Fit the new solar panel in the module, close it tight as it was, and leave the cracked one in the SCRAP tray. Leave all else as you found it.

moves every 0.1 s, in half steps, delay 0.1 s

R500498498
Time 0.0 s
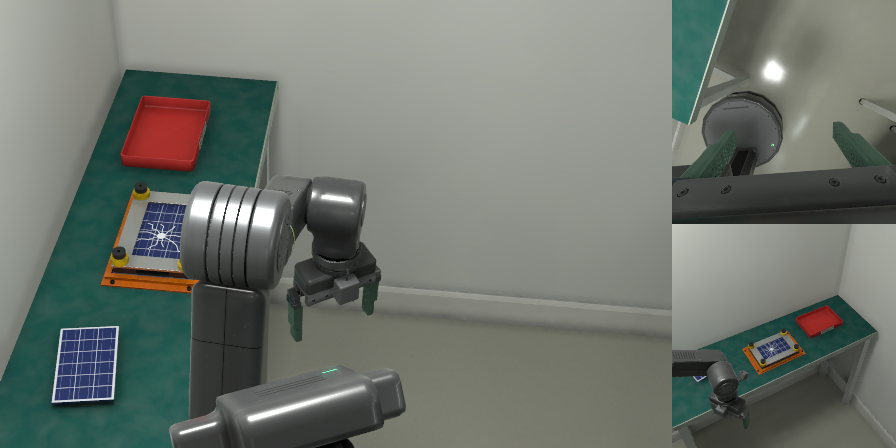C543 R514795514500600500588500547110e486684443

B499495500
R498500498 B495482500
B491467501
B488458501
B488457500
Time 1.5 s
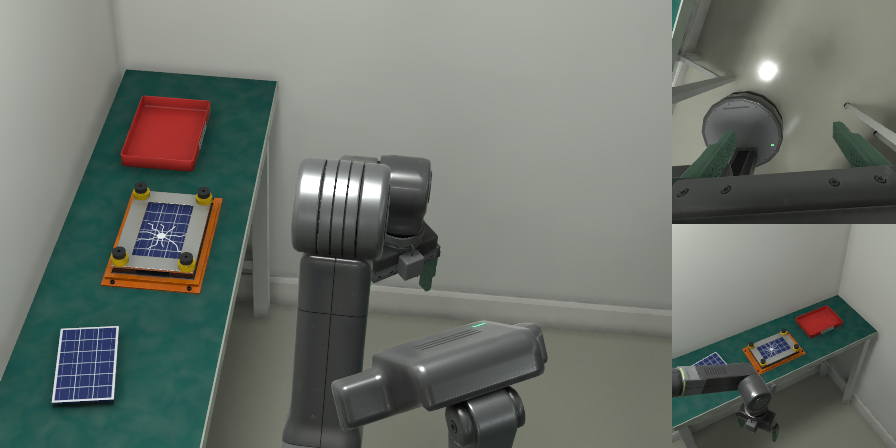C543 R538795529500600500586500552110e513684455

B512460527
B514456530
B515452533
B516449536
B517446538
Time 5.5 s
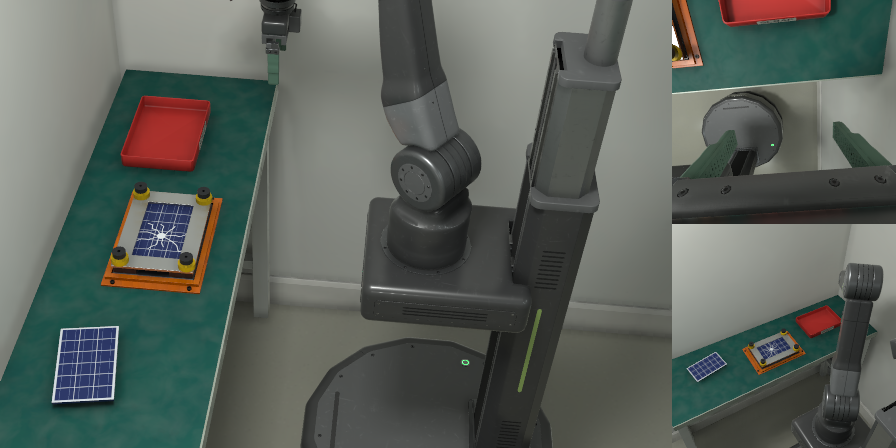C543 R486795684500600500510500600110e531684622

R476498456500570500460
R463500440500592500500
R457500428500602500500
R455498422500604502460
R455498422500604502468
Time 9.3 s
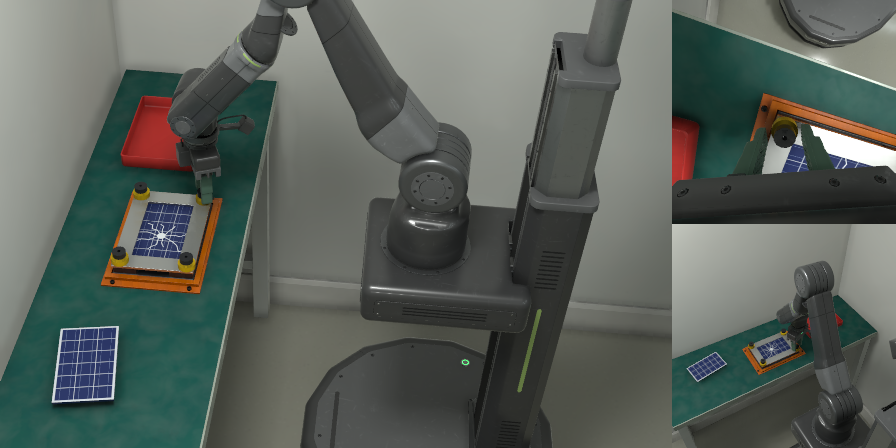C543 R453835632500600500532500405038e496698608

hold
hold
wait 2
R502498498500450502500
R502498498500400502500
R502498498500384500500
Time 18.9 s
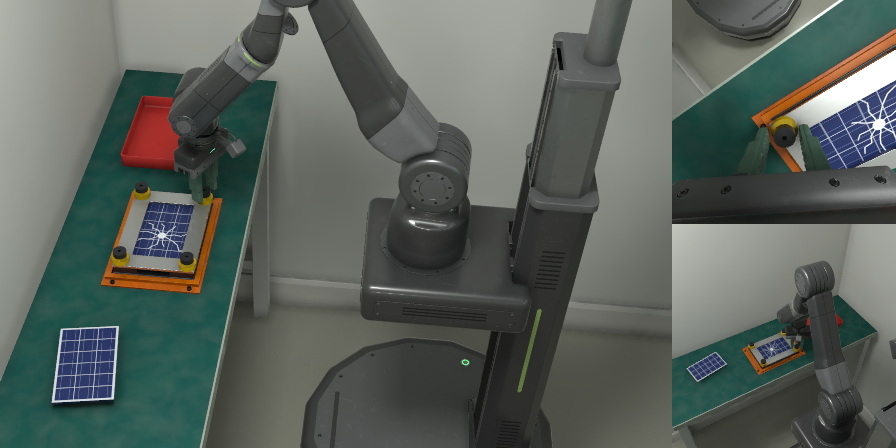C543 R454835632500600500448500415034e497698608

hold
hold
R502498500500550502500
R502498500500600502500
R502498498500616500500
R502500498500618500500
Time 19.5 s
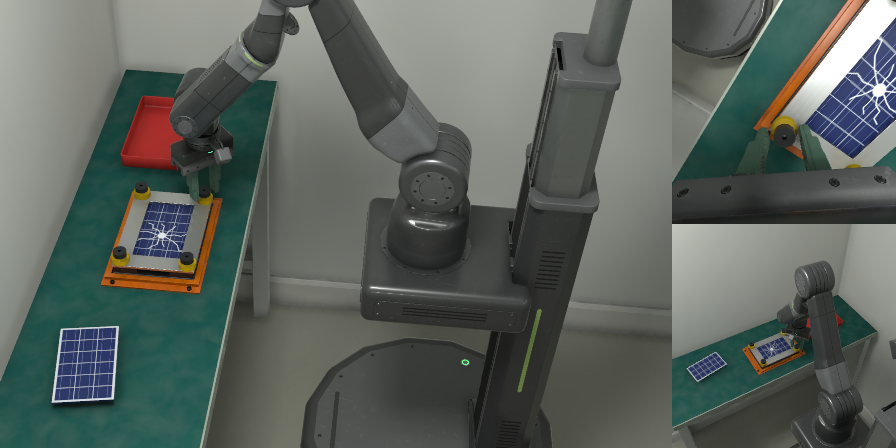C543 R454835632499600500414500449034e497697608

R502500500500618500500
R502498500500618500500
R502498500500618500500
R502498500500618500500
R502498500500618500500
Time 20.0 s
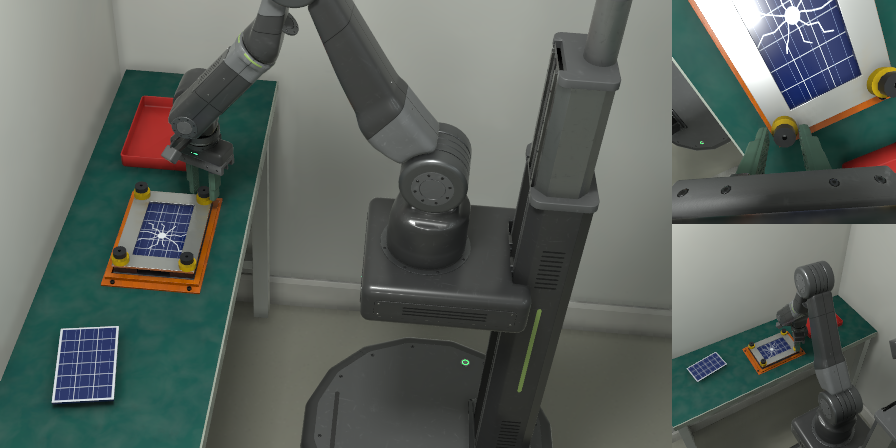C543 R454835631500600501417500555034e497698608

R500498500500618500500
R502500498500618500500
R502500498500618500500
R502498500500618500500
R502498500500620500500
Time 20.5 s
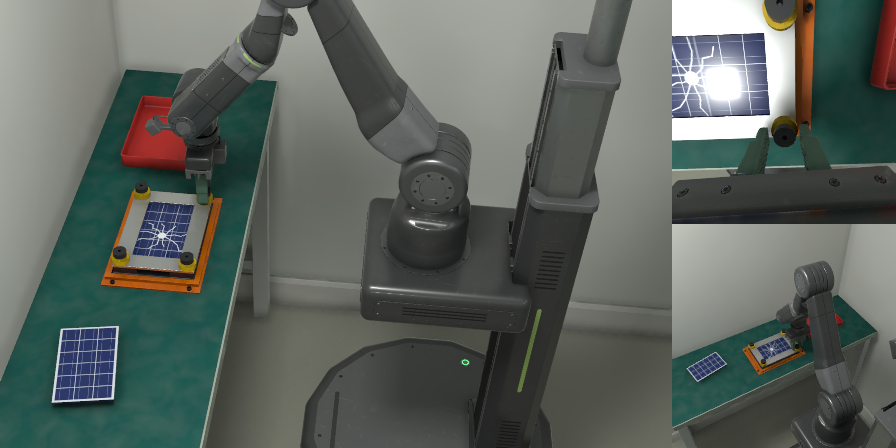C543 R454835631501600500513500599034e497698608

R502498500500620500500
R502500498500618502500
R502500498500618502500
R502498500500618500500
R502498500500618500500
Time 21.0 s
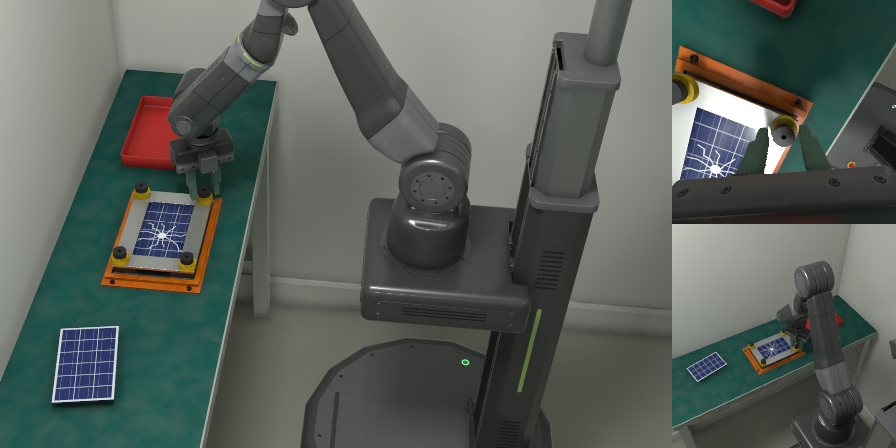C543 R454835631500600500595500530034e497698608

R502498500500618500500
R502498500500618500500
R500498500500618500500
R502500498500618502500
R502500498500612502483
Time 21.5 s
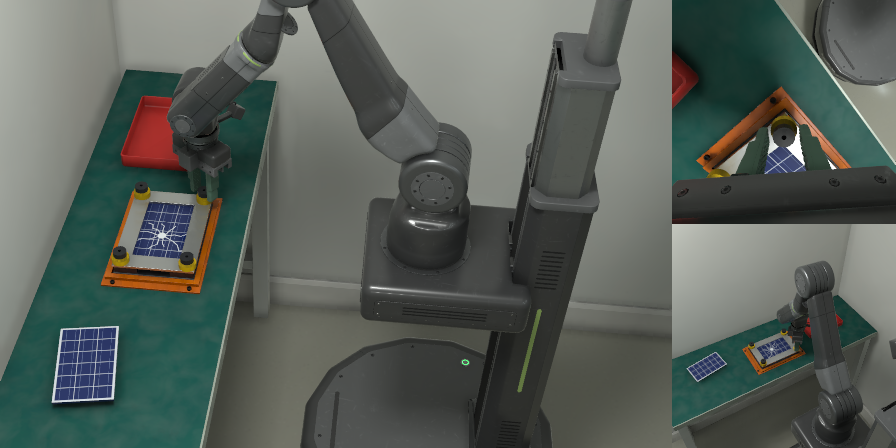C543 R453835632500600500569500427034e497698608

R502498500500580500500
R502498500500544500500
R502498500500518500500
hold
hold
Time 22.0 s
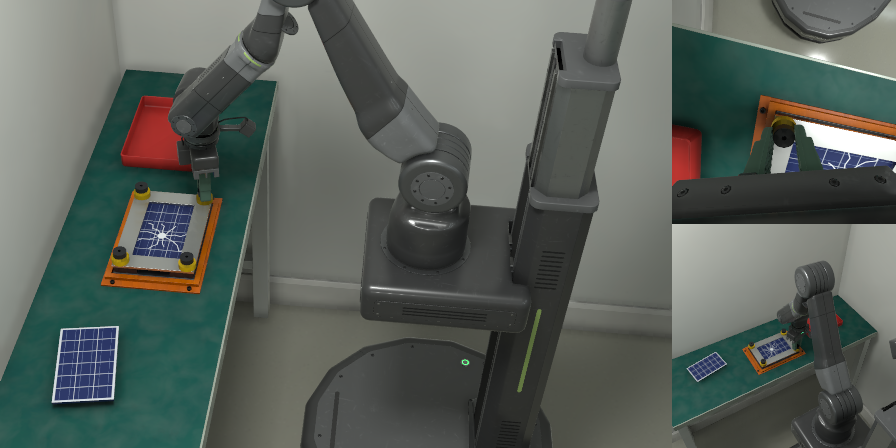C543 R454835631500600500523500403024e497698608

R502498500500500500500
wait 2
R502498500500450500500
R502498500500400500500
R502498498500384500500
R502498498500382500500
R502498500500382500500
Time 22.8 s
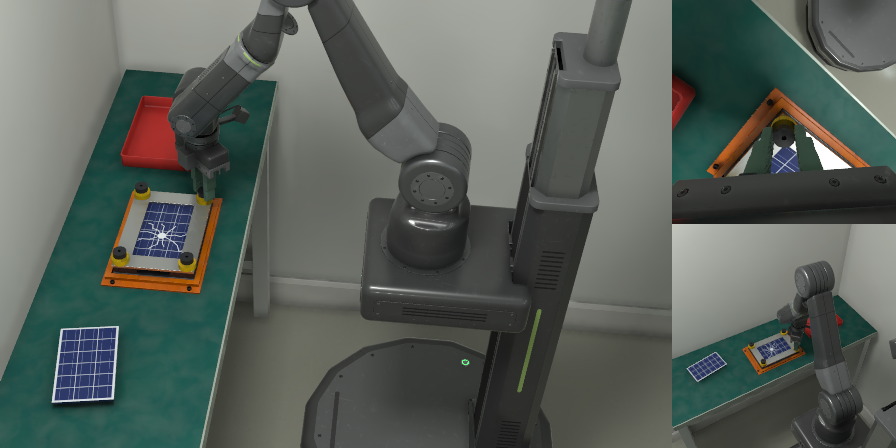C543 R454835631500600499573500432024e497698608

R502498500500382500500
R502498500500382500500
R502498500500380500500
R502498500500380500500
R502498500500382500500
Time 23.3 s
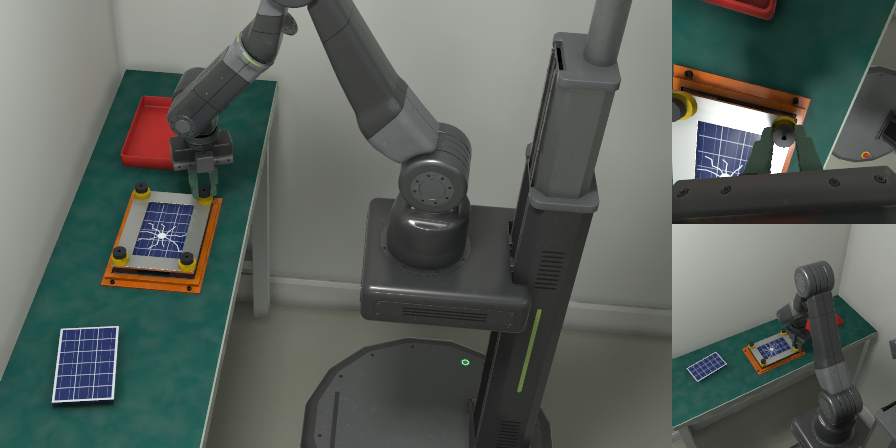C543 R454835631501600500593500537024e497698608

R502498500500382500500
R502498500500382500500
R502498500500382500500
R502498500500382500500
R502498500500382500500
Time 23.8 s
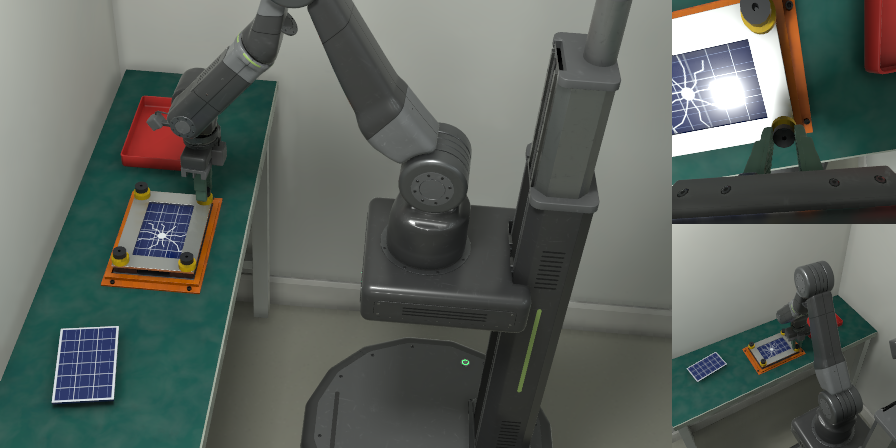C543 R453835631501600500507500600024e497698608

R502498500500382500500
R502498500500382500500
R502498500500380500500
R502498500500380500500
R502498500500382500500
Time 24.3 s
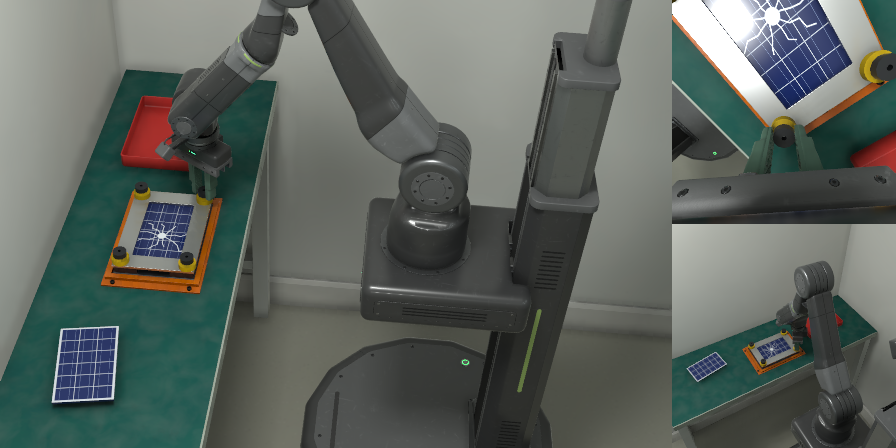C543 R454835631500600501413500549024e497698608

R502498500500382500500
R502498500500382500500
R502498500500382500500
R502498500500388500510
R502498500500420500500
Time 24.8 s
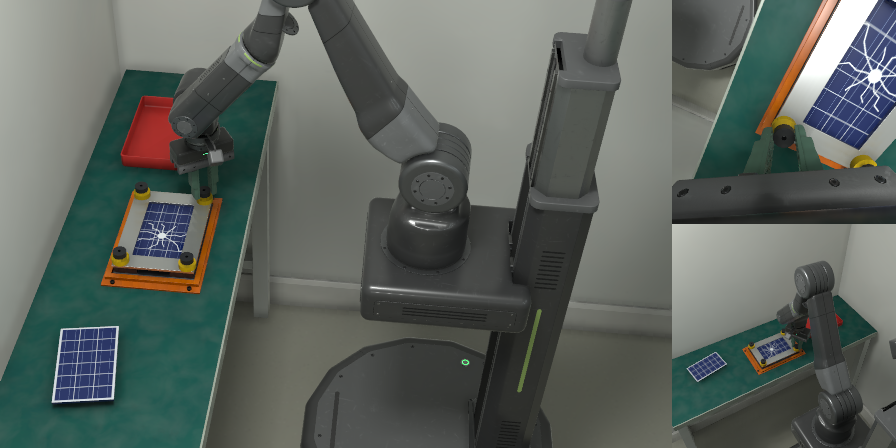C543 R454835631500600500418500443024e497697608

R502498500500456500500
R502498500500482500500
hold
R502500500500500500500
hold
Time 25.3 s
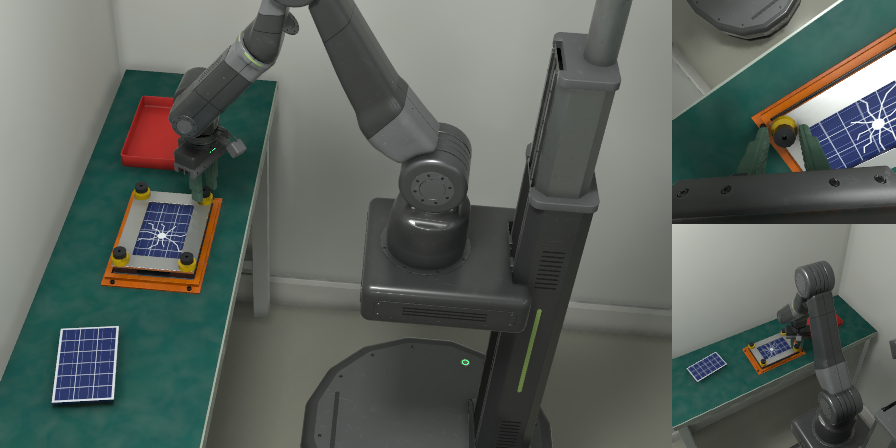C543 R454835632500600500447500415034e497697608

hold
hold
R502498498500550500500
R502498498500600500500
R502498500500616500500
R500498500500618500500
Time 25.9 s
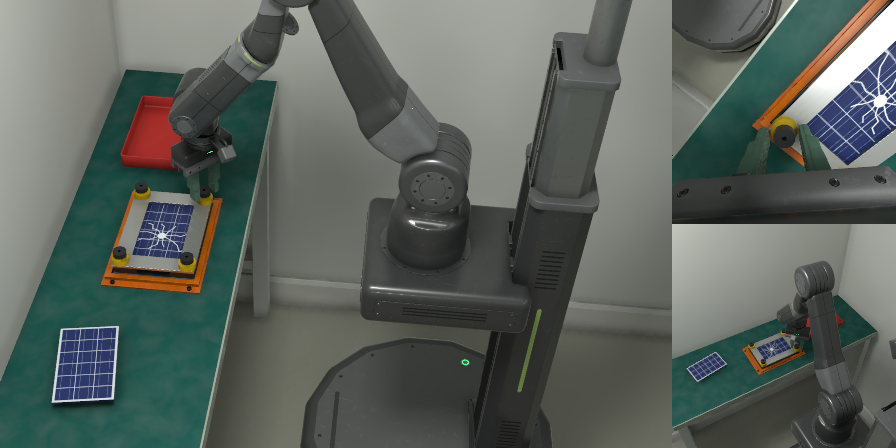C543 R454835631500600500420500440034e497698608

R500498500500618500500
R502498500500618500500
R502498500500618500500
R502500498500618500500
R502500498500618500500
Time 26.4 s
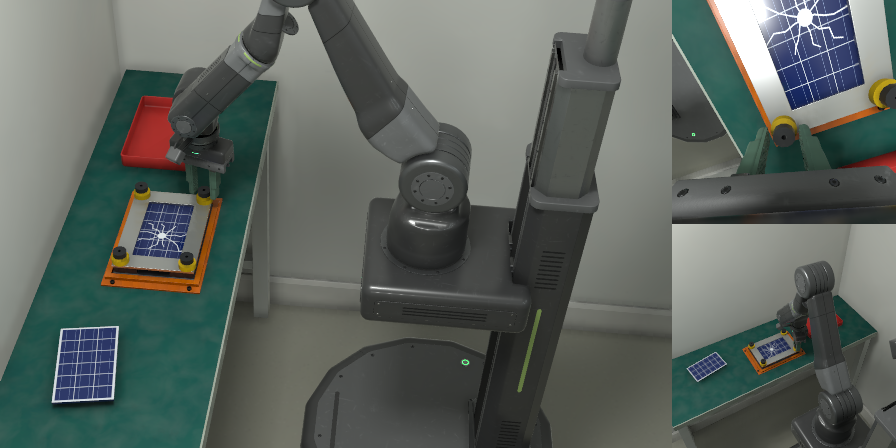C543 R454835632500600500411500546034e497698608

R502498500500618500500
R502498500500618500500
R502498500500620500500
R502498500500620500500
R502498500500618500500
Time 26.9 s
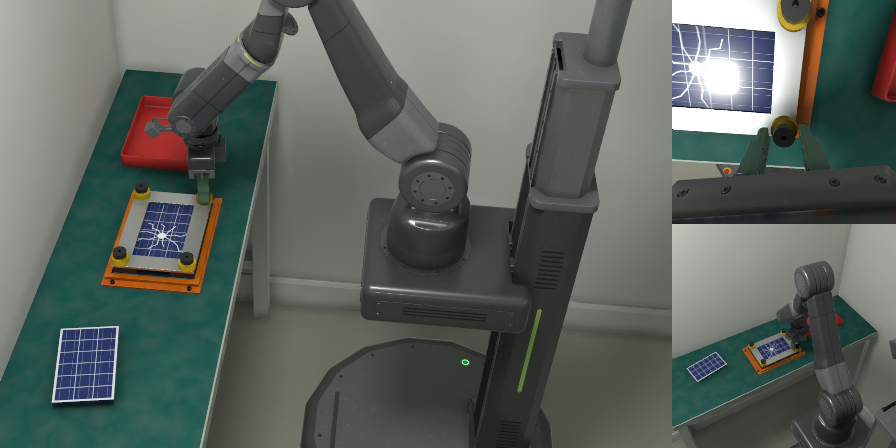C543 R454835631500600500503500600034e497698608

R502500498500618500500
R502500498500618500500
R502498498500618500500
R502498500500618500500
R502498500500618502500
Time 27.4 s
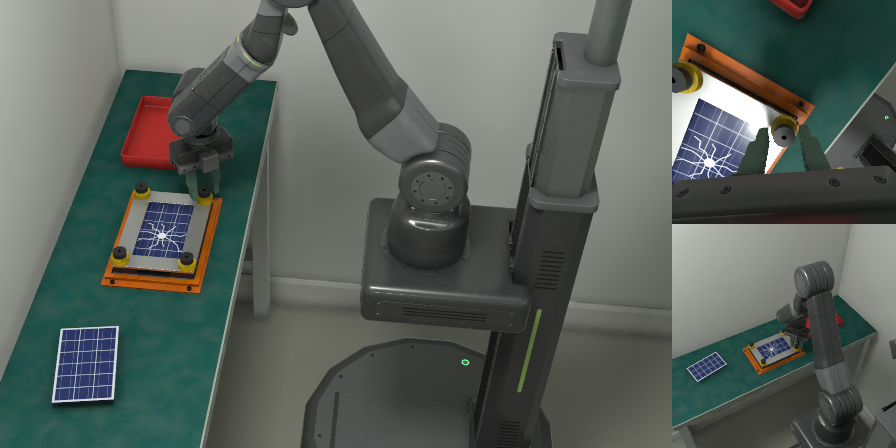C543 R454835631501600500591499541034e497698608

R502500500500618502500
R502498500500618500500
R502498500500618500500
R502498500500618500500
R502500498500612500484
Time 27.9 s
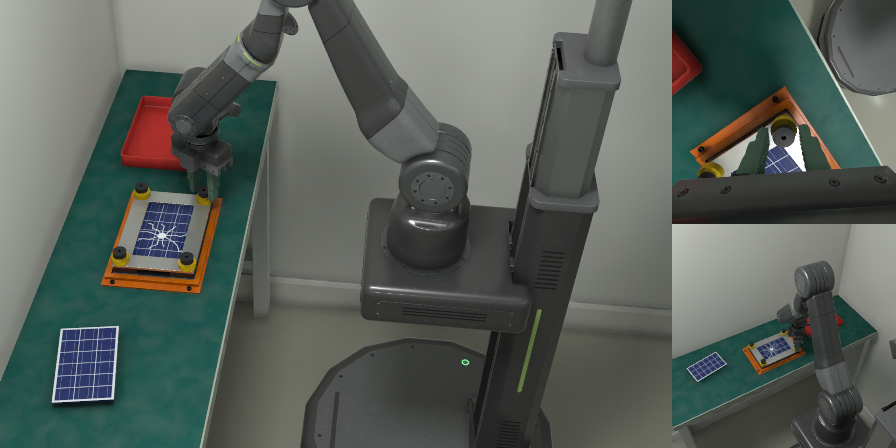C543 R454835631500600500576500435034e497698608

R500500498500580500500
R502498500500544500500
R502498500500518500500
hold
R502498500500500500500
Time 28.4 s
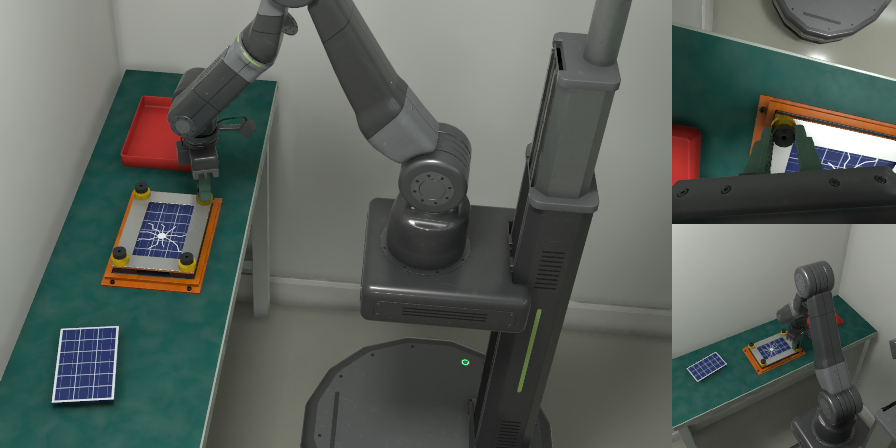C543 R453835631500600500523500403024e497698608

hold
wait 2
R502498500500450500500
R502498500500400500500
R502498500500384500500
R502498500500382500500
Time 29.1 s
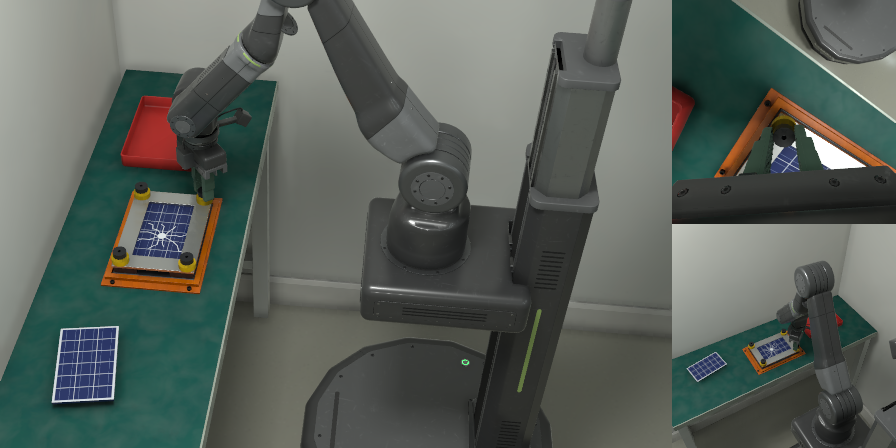C543 R453835631500600500565500424024e497698608

R502498500500382500500
R502498500500382500500
R502498500500382500500
R502498500500382500500
R502498500500380500500
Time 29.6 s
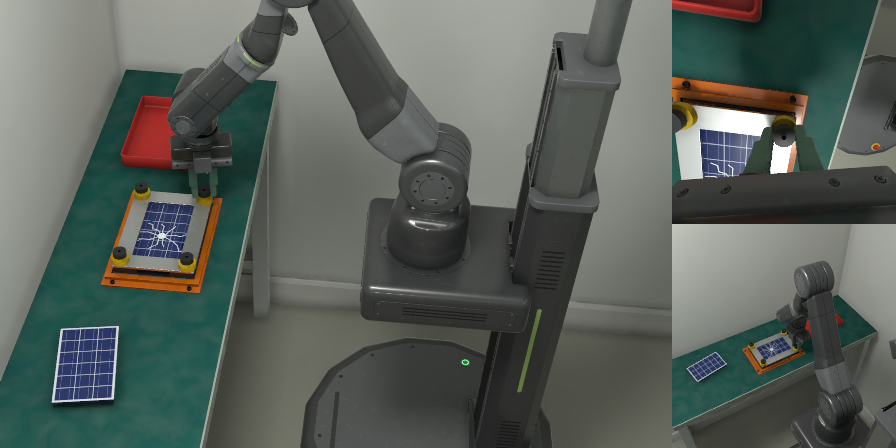C543 R454835631500600500597500526024e497698608

R502498500500380500500
R502498500500382500500
R502498500500382500500
R502498500500382500500
R502498500500382500500
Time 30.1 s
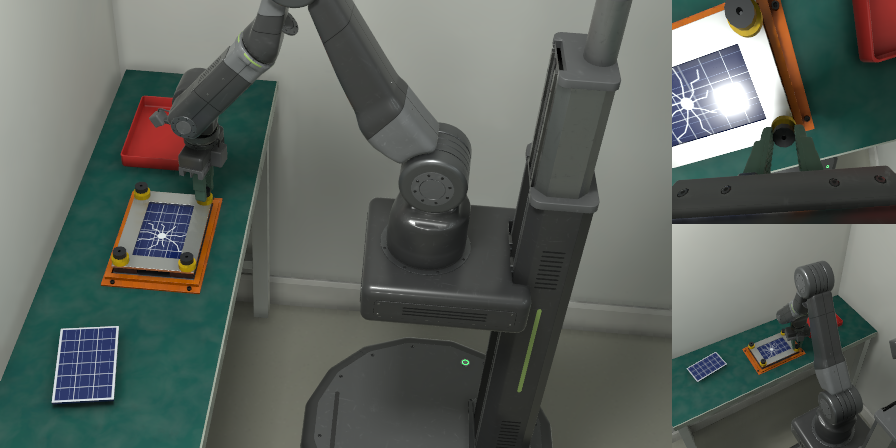C543 R454835631500600500518500598024e497698608

R502498500500382500500
R502498500500382500500
R502498500500382500500
R502498500500382500500
R502498500500380500500
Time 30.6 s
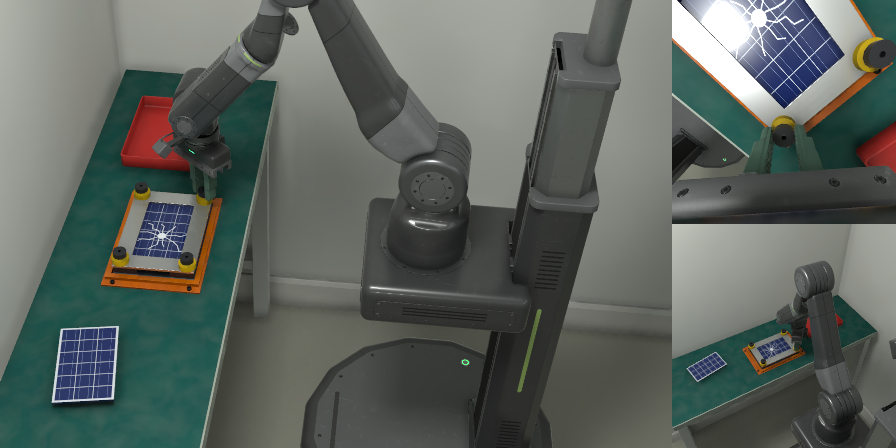C543 R454835631500600500419500559024e497698608

R502498498500380500500
R502498498500382500500
R502498498500382500500
R502498498500382500500
R502498498500388500510
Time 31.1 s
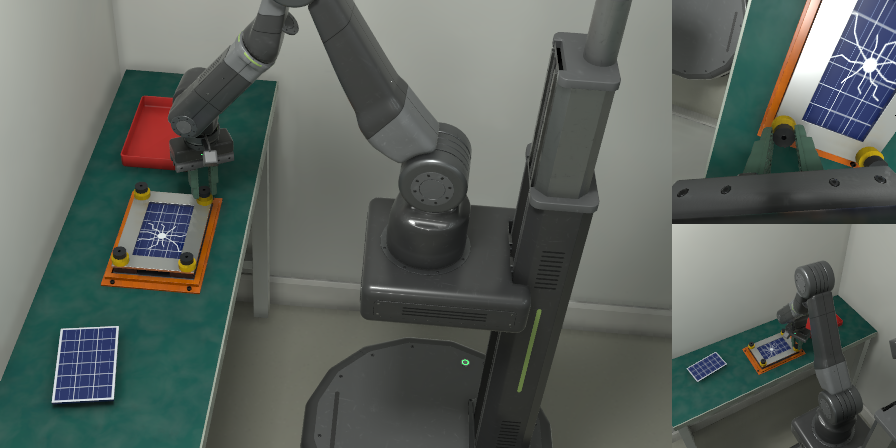C543 R453835631500600500412500452024e497697608

R502498500500420500500
R502498500500456500500
R502498500500482500500
hold
hold
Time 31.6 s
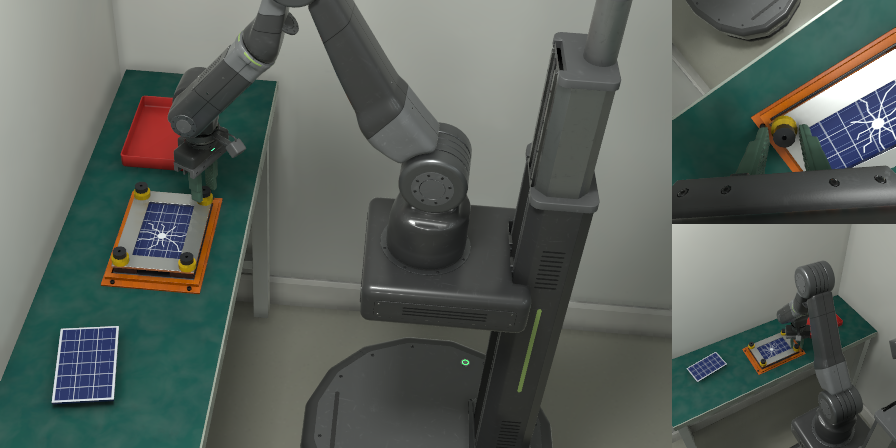C543 R454835631500600500447500415034e497697608

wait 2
R502498498500546500500
R502498498500594500500
R502498500500610500500
R502498500500610500500
R502498500500612500500
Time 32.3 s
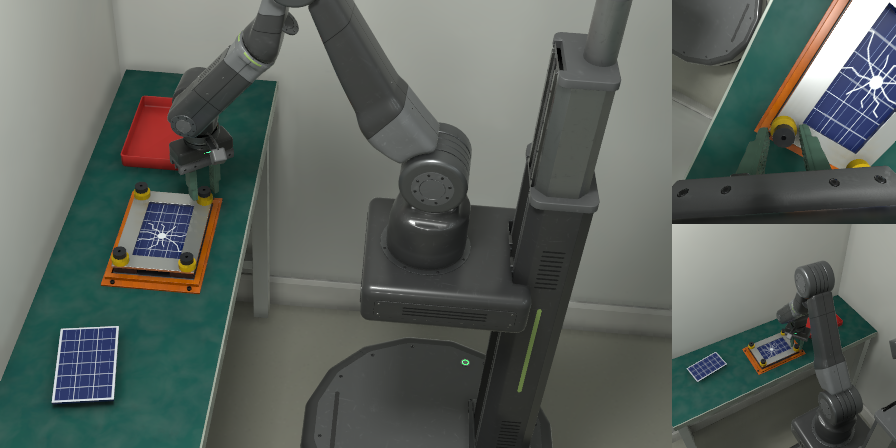C543 R453835631500600500410500456034e497697608

R502500500500612500500
R502500500500612500500
R502498498500612500500
R502498498500612500500
R502498500500612500500
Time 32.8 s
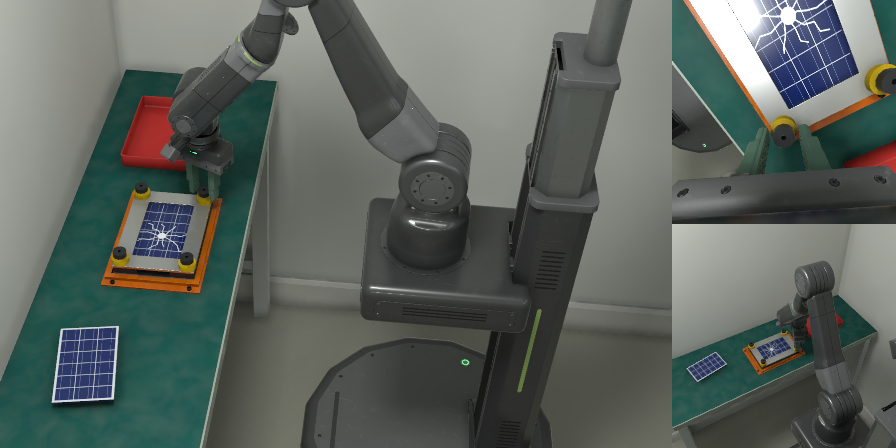C543 R454835631500600500418500557034e497697608

R502498500500612500500
R502498500500612500500
R502500498500612500500
R502500500500612500500
R502498500500610500500
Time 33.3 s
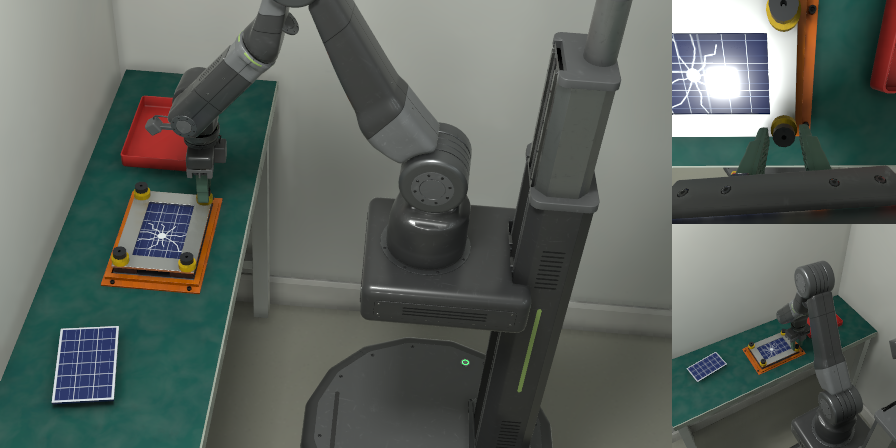C543 R454835631500600500510500600034e497697608

R502498500500610500500
R502498498500612500500
R502498498500612500500
R502498500500612502500
R502500500500612502500
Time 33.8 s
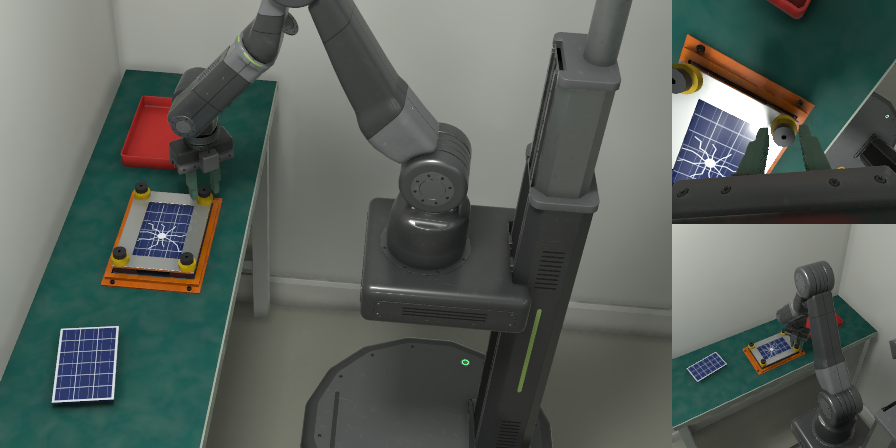C543 R454834631501600500592499540034e497697608

R502500500500612500500
R500498500500604500483
R502498500500568500500
R502498498500530500500
R502498498500510502500
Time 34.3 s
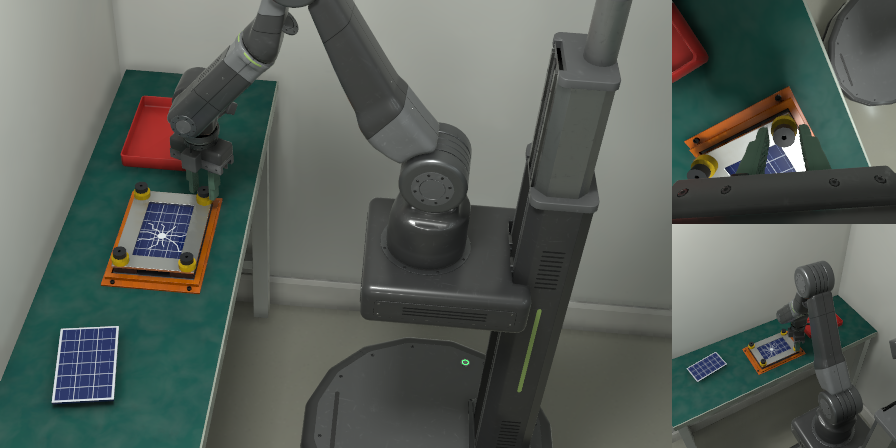C543 R454835631500600500587500451034e497697608

hold
hold
hold
hold
R504498500500450500504
R504498500500400500500
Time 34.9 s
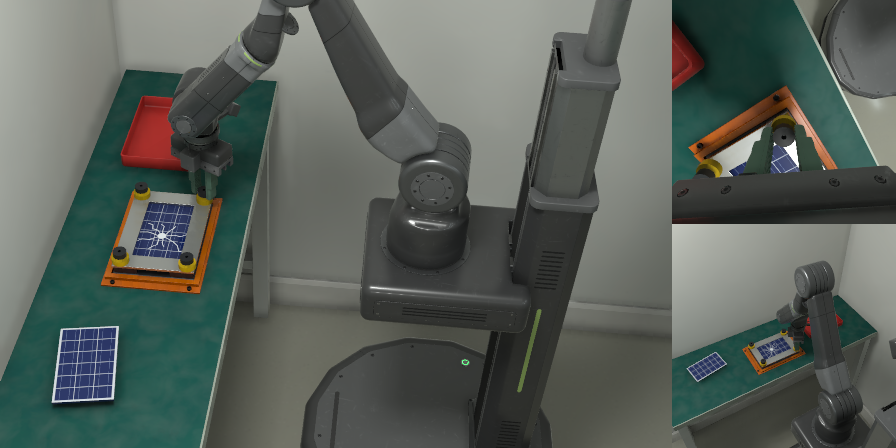C543 R453834631500600500587500451024e497697608

R502498500500382500500
R502498500500380500500
R502498500500380500500
R502498500500382500500
R502498500500382500500
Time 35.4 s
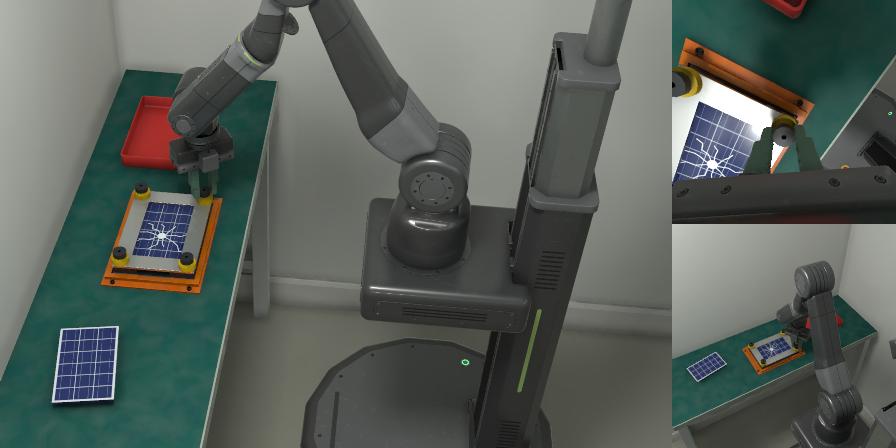C543 R454834631500600500582500557024e497697608

R502498500500382500500
R502498500500382500500
R502498500500380500500
R502498500500380500500
R502500500500382500500
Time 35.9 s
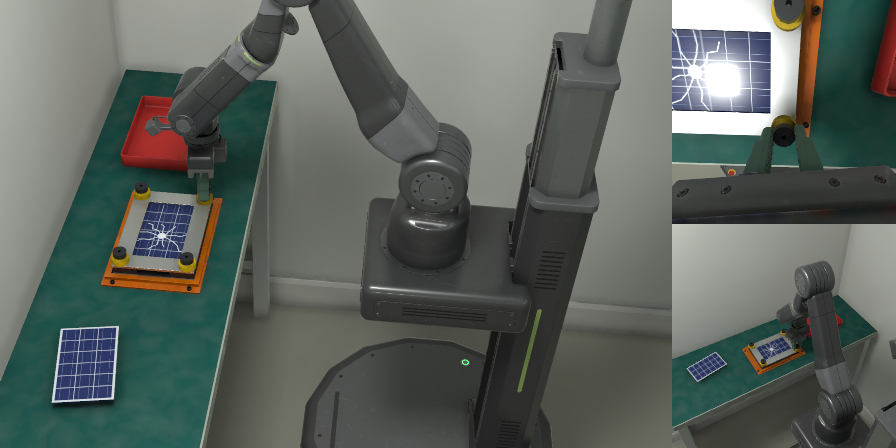C543 R454834631500600500484500599024e497697608

R502500498500382500500
R502498498500382500500
R502498498500382500500
R502498498500382500500
R502498498500382500500
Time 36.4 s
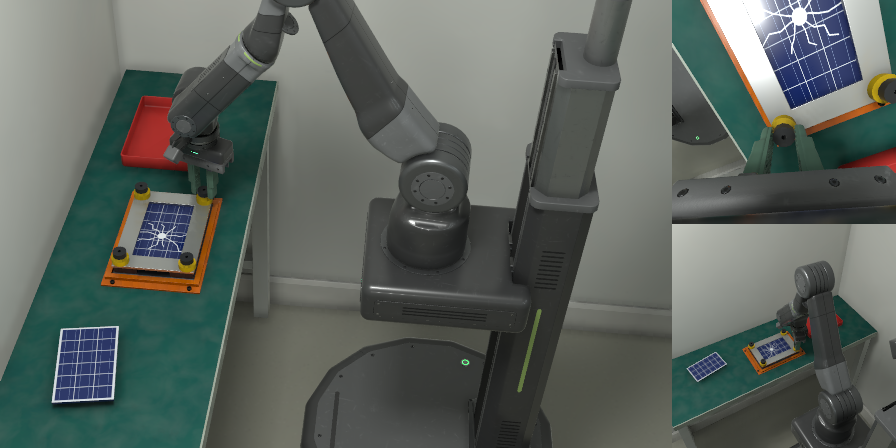C543 R454834631500600500404500529024e497697608

R502498498500382500500
R502498498500380500500
R502498500500388500500
R502496500500420500500
R502494498500456500500
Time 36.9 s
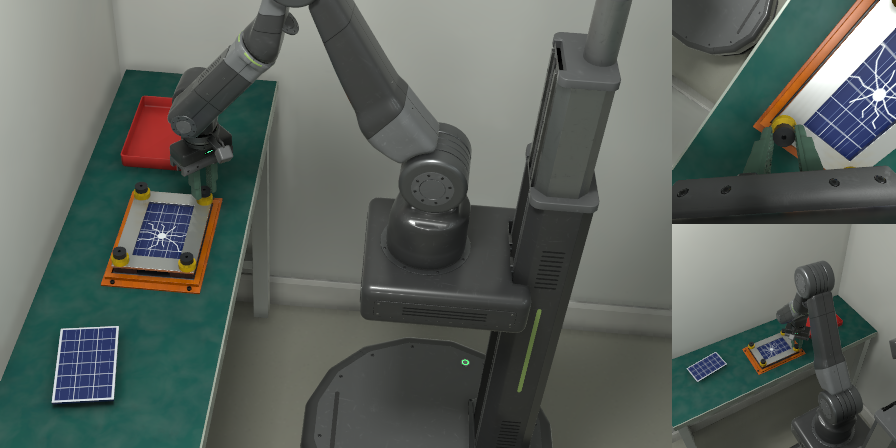C543 R454834631500600500428500430024e497697608

R502496498500482500500
hold
R502498500
hold
R502496500
R502482500
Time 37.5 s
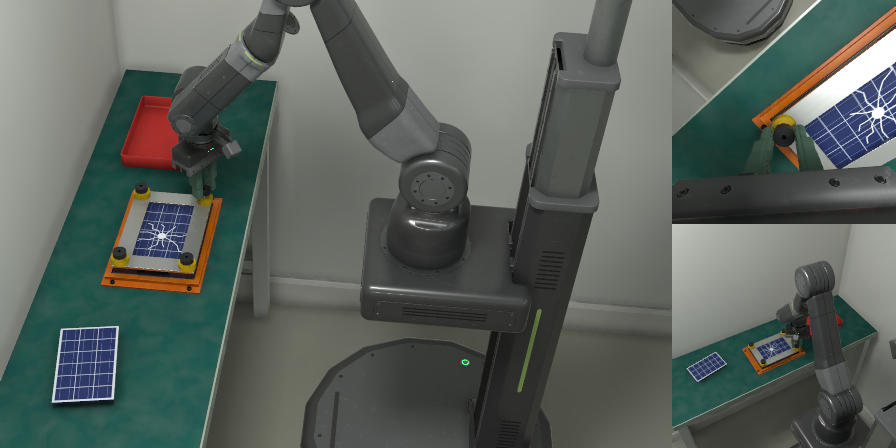C543 R454834631500600500438500422024e498697607

R502470502
R502476512498508502500
R502492528498518502500
R505512552500534500500
R507528572500548498500
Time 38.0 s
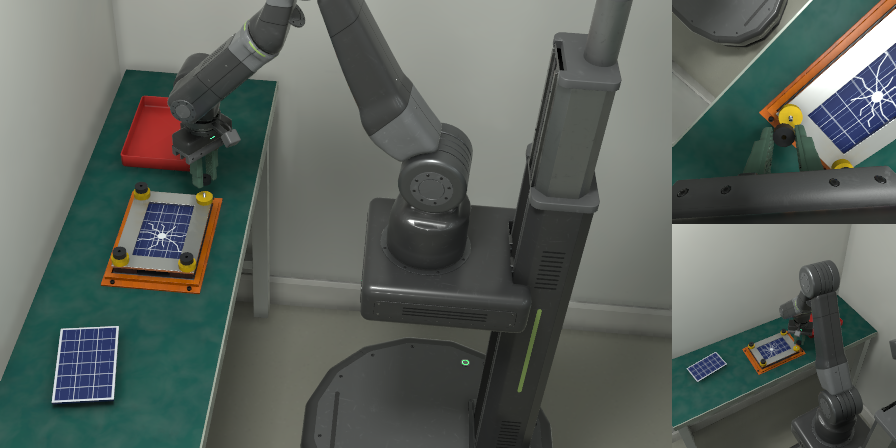C543 R454830636499600499430499428024e501695609

R505548574500554500500
R507564562502552500500
R504556538502538500500
R502536516502524500500
R502518502502512502500
